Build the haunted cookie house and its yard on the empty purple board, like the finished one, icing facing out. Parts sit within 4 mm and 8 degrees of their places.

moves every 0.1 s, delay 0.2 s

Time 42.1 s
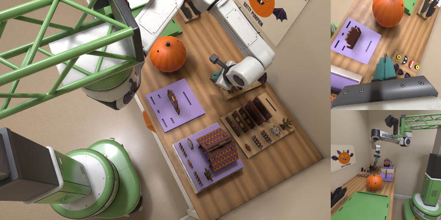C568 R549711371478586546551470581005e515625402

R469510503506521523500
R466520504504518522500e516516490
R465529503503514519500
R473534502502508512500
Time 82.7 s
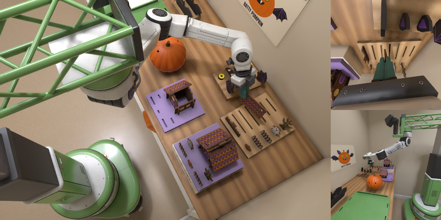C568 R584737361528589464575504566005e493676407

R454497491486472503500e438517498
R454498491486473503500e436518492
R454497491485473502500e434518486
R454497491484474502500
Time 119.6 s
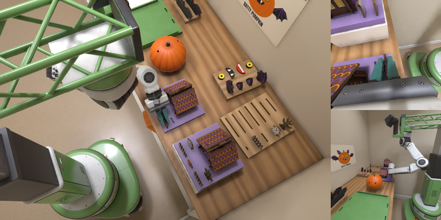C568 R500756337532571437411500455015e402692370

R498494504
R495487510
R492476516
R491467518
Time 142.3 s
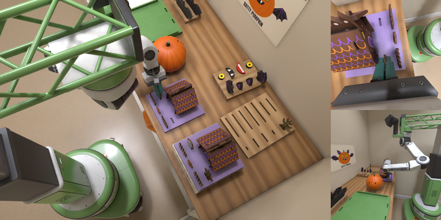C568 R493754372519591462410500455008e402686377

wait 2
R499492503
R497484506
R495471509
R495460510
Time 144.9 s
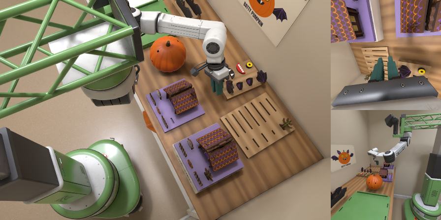C568 R557723359520591462459542581015e468677411

R545505488506530487500
R544506488507529487500e543495489
R544505487507529487500e543494487
R545505488507529487500e542496484
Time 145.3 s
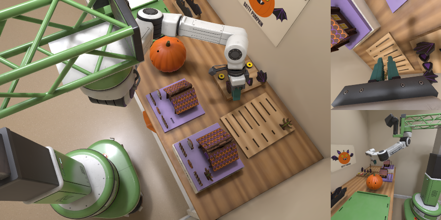C568 R576726354520590462505538592015e488677408

R545505488507529487500e541496482
R545505488507529487500e540495479
R547505488507529487500e541495475
R550506487507528488500e543495470
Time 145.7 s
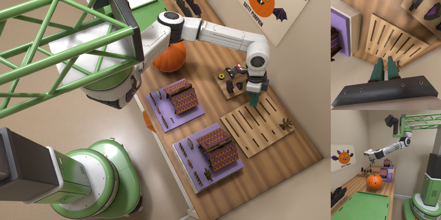C568 R595728348520591462549524584015e506674401

R553507486506523489500e545494465
R553508486504518491500
R547509487503511494500
R538511488502505497500
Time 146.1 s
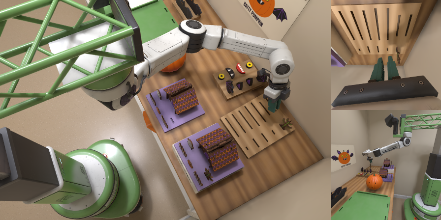C568 R615731343520591463581506559015e525672388

R525512491
R512512494
R504508498
hold
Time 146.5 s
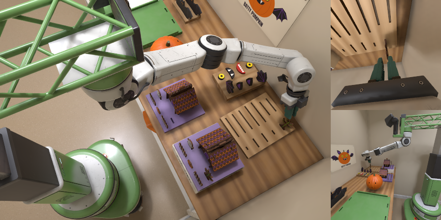C568 R632736337520591463587501549015e539671372

hold
R500499501500500500500
hold
hold
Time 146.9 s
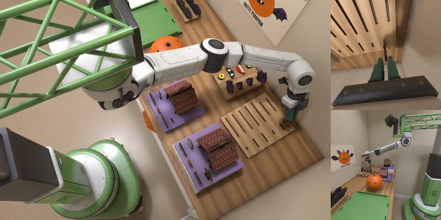C568 R633738337521591463587500550015e540672370

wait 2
R500505497
R502510495
R503514493
R503515493500500500496
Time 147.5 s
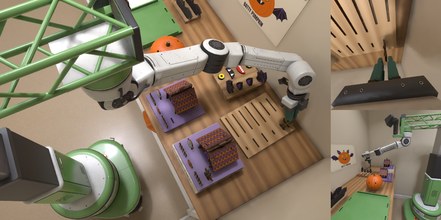C568 R633738336521591463587500549015e540672369

R502513495
R502509496
R502505498
R501503498
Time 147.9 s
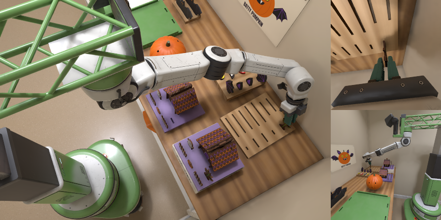C568 R634745334520591463587501549015e542675364

R500501499500500500497
hold
R500500500500500500497
hold
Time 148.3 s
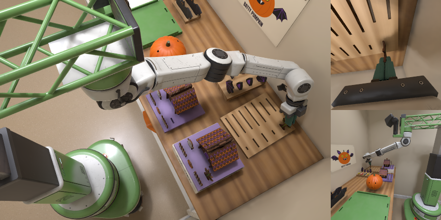C568 R635746333521591463587501549006e542675362

hold
R500500500500500500505
hold
hold
R500493500500500499490
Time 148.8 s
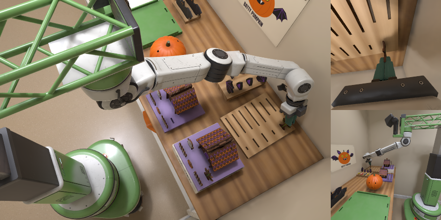C568 R635746333520591463587501549005e542675362

R499484500
R496472500
R490465501e494485526
R479467502
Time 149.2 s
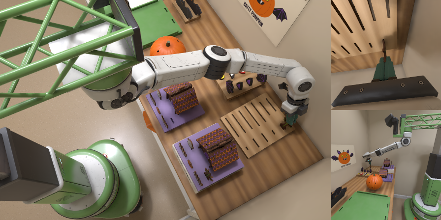C568 R634742333521590463587500550005e542674364

R466475502
R455484503500501501500
R447490503e463503541
R444493503e460504538
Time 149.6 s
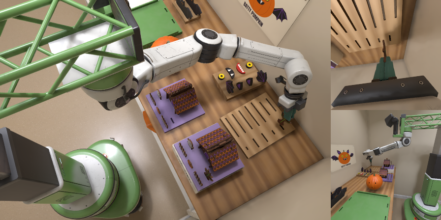C568 R624729334522591463587499550005e535670378

R443494503499501501500e458505534
R443494503e458505530
R444494504e458504527
R444493504500502500500e457503524
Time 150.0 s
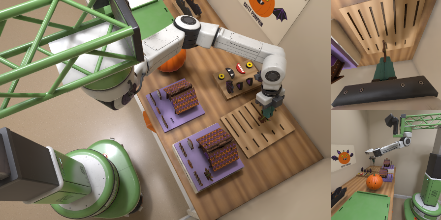C568 R601726335521591463587500549004e518672395

R444494504e457502521
R444494503e457501518
R444494503500501501500e455501516
R444493504e454500514
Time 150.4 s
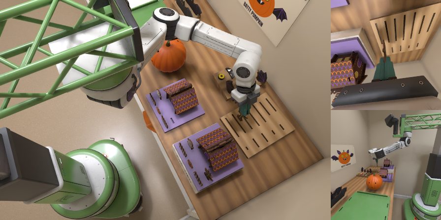C568 R577724337521591463588499548004e500673405

R444494504e452499512
R444494504500502501500e450498510
R444493504e448497507
R444494504e446496504
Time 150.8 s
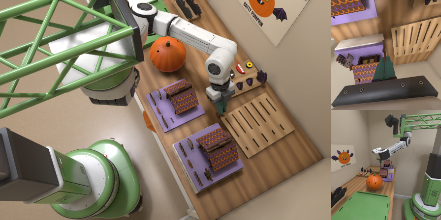C568 R553721338520591463588499547004e480673411

R444494504e443494501
R445494504499501500500e440492496
R446495503
R452502503500501501500
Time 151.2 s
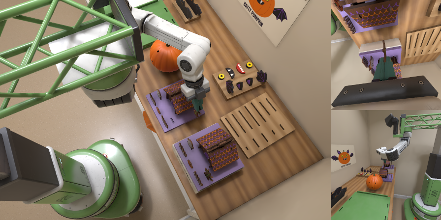C568 R530719340520591463589499546004e457671413

R461511503500501501500
R473525502
R484536501500501500500
R493540501
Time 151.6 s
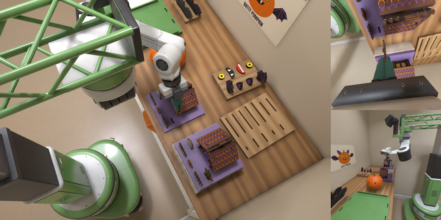C568 R511721341519590462589500545004e432669408

R498538501
R499530500
R500520500
R500509501
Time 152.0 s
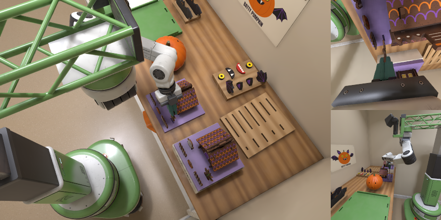C568 R508737341519590462590500544004e425675402

hold
R500500500
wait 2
R500500500
R500501500
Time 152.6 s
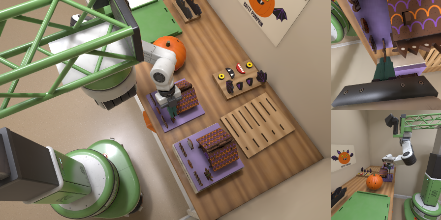C568 R508741341519591462590500544004e425677401

R500503500
R500505500
R500505500
R500505500
R500505500
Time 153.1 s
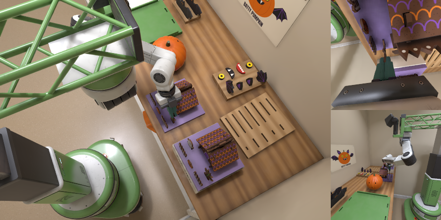C568 R508742341519591462590500544004e425677401

R500505500
R500505500
R500505500
hold
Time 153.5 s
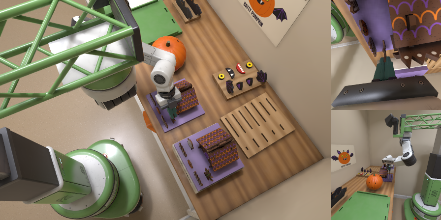C568 R508745341519591462590500544004e425678401

hold
hold
R500500500500500500511
hold
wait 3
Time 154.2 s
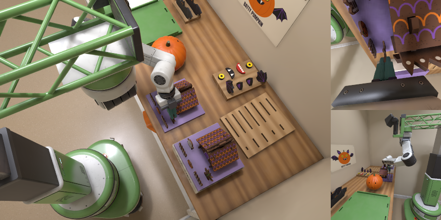C568 R508746341519591462590500544004e425679400

hold
hold
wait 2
R499494502
R497488504
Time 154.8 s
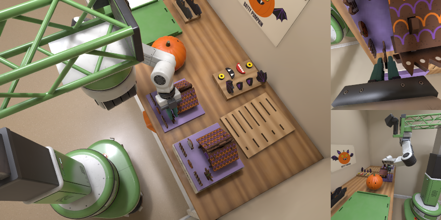C568 R508746341519591462590500544015e425679400

R495479508
R495471510500500500532
R497461508
R498455504
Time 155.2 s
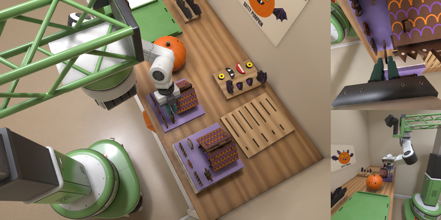C568 R507741343519591462590500544015e423675401

R500453500
R501455497
R502460496
R501467496
